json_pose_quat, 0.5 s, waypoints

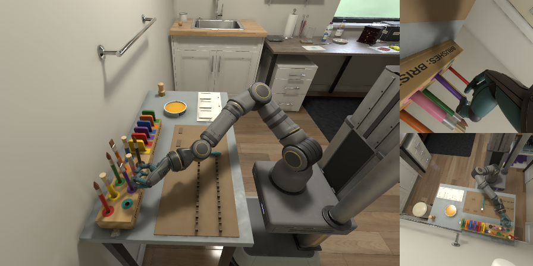R 626 136 118, 99 -14 -8, 14 99 2, 6, tips 14 26 90, 15 50 92, 6 38 53. Base. Camera 424 461 577, 1 -75 -66, -100 -2 1
{"arm": {"position": [0.626, 0.136, 0.118], "rotation": [0.676, 0.060, 0.733, -0.038], "gripper": 0.006, "thumb": [0.014, 0.026, 0.090], "index": [0.015, 0.050, 0.092], "middle": [0.006, 0.038, 0.053]}, "base": [0.000, 0.000, 0.000]}

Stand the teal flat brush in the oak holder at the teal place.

{"arm": {"position": [0.541, 0.068, 0.113], "rotation": [0.440, 0.036, 0.897, -0.025], "gripper": 0.010, "thumb": [0.014, 0.024, 0.091], "index": [0.014, 0.054, 0.092], "middle": [0.005, 0.036, 0.061]}}
